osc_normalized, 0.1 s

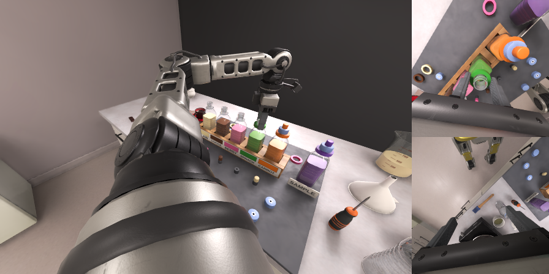R 340 -72 380, 0 0 -100, 0 100 0, 110. L 390 469 183, 0 0 -100, -48 -88 0, 43. Base. Head 74 37. Camera 64 83 462, 22 77 -60, 96 -28 0

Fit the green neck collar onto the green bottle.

[0.000, 0.000, 0.000, 0.000, 0.000, 0.000, -1.00, 0.000, 0.000, 0.000, 0.000, 0.000, 0.000, -0.06, 0.000, 0.000, 0.000, 0.000, 0.000]
